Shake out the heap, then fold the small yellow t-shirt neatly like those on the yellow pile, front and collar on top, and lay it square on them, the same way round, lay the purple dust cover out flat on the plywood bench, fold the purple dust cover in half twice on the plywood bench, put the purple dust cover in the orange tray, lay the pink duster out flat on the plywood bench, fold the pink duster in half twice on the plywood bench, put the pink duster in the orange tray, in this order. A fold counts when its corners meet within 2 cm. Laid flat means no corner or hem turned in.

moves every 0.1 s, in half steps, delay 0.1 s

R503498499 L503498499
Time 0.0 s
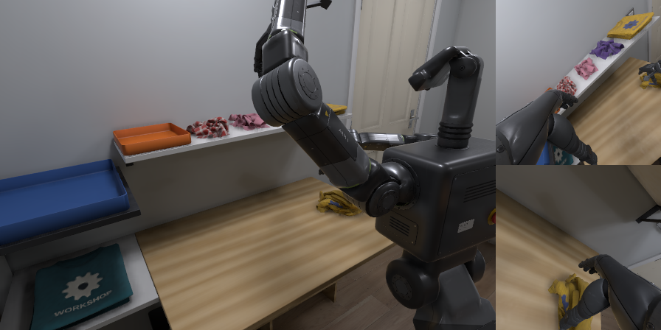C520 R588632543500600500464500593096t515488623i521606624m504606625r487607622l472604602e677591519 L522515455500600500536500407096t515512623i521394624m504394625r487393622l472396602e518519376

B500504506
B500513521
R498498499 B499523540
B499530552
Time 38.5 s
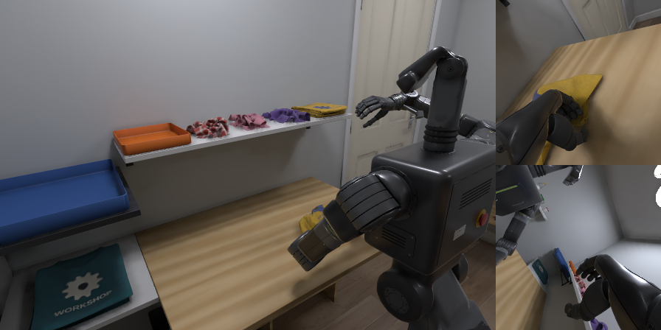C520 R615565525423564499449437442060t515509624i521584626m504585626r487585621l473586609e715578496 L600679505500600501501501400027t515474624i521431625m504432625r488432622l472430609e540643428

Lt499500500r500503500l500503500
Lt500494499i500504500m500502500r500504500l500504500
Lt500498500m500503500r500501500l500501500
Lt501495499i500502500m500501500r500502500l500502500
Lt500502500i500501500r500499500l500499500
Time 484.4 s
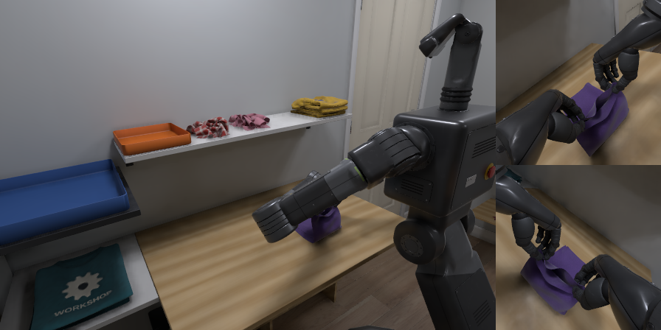C520 R587653517486597481426502568000t514542622i521556624m504558624r488553621l472555609e690624519 L564653502523597504525498403000t516457622i521443625m504442624r488446622l472444609e515602409

R475504545492508498500 L471504548493492493500
R475512545492506498500 L472512546494492494500e500496538
R474522543492506498500 L472522546494494494500e504500535
R477528542492506498500 L473528544494494494500e507506535
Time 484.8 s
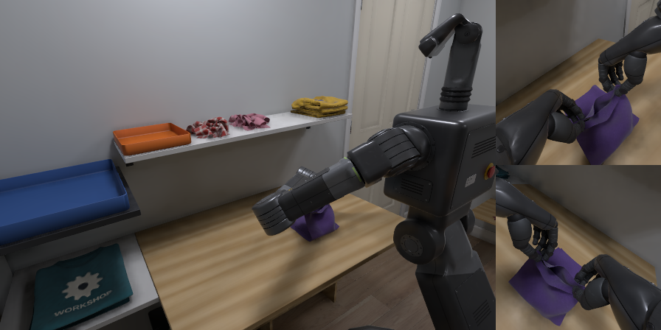C520 R581656526486596475430508571000t514542622i521556624m504558624r488553621l472555609e684623522 L558655512528596501530492405000t516457622i521443625m504442624r488446622l472444609e515602417

R479532539492506498500 L476532539494494494500
R480536537494506499500 L478536536496494495500
R481536531494506499500 L477536533495494497500
R482540529494506499500 L480540532495494497500
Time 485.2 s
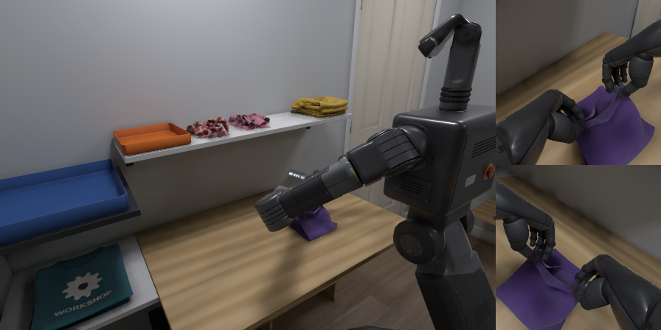C520 R576663534487595470433514573000t514542622i521556624m504558624r488553621l472555609e678623523 L553662520533595498533487407000t516457622i521443625m504442624r488446622l472444609e517604424

R487538525495506497500 L483538527495494497500
R491532518497504498500 L489532519
R495520511t502509497 L494520510498498499500
hold
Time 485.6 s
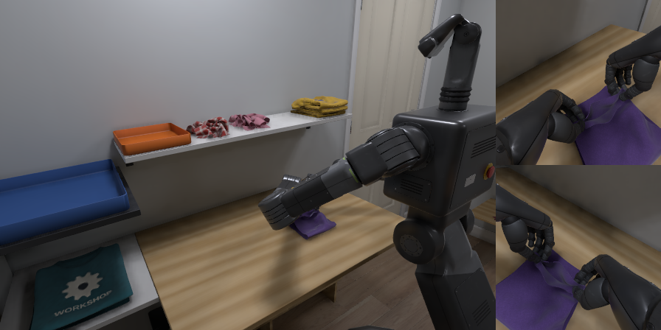C520 R573671539488594467435518574000t514542621i521556624m504558624r488553621l472555609e674623522 L549670525535594496535483408000t516457622i521443625m504442624r488446622l472444609e519607429

hold
Ri500492498
hold
Rt502509497l500499500
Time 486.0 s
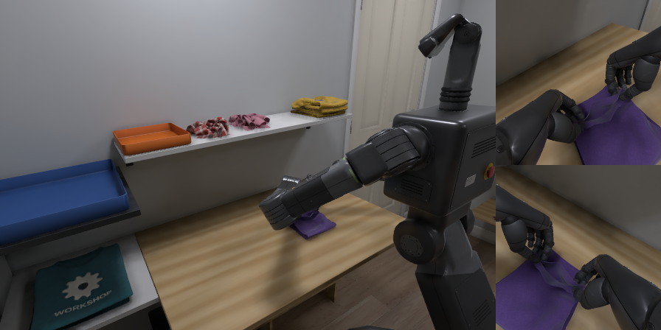C520 R573671539488594467435517574000t515543622i521556625m504558624r488553621l472555609e673623522 L549671525535594495536482408000t516457622i521443625m504442624r488446622l472444609e520607430

Ri499492497m500496499
Rt502510496
R502498497r500499500 L504496498
Ri500491497l500499500
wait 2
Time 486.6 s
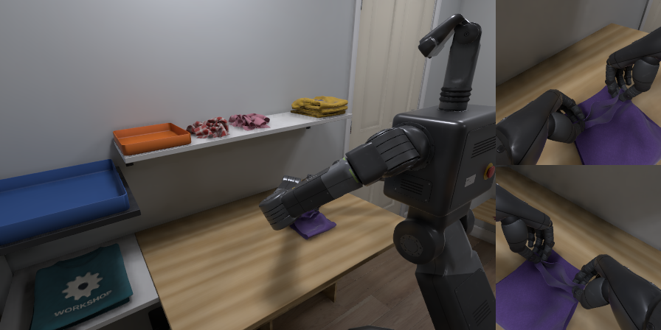C520 R573671538488594467436517574000t515542622i521556625m504557625r488552621l472554609e673623521 L550670525535594496536482408000t516457622i521443625m504442624r488446622l472444609e520607430

Rt502511496
Rm501496499
R501498503 L499500502
R499500506498500499500r500499500 L497502505
R495500509499500497500m500496498l501499500 L495502511497500501500
R494502510499500497500 L492504514
